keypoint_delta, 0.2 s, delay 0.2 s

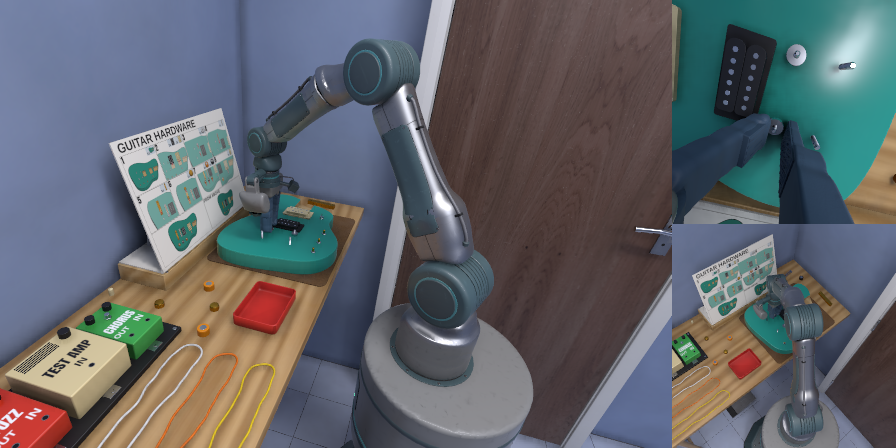R -149 514 909, 0 100 0, -25 0 -97, 17. Base. Camera 575, 4 47 88, 100 -9 0

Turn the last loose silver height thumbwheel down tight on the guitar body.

R515500501500500501500500501 B500500500
